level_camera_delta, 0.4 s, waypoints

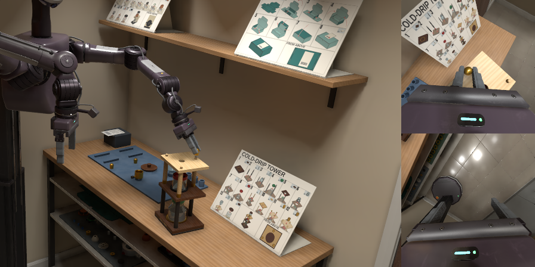R -371 582 1356, 0 100 0, -3 0 -100, 110. L 49 676 1720, 54 82 -20, -34 0 -94, 19. Base. Camera 997, 3 33 94, 100 -10 0

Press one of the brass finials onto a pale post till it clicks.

R500500500500500500500 L498504499500500500481
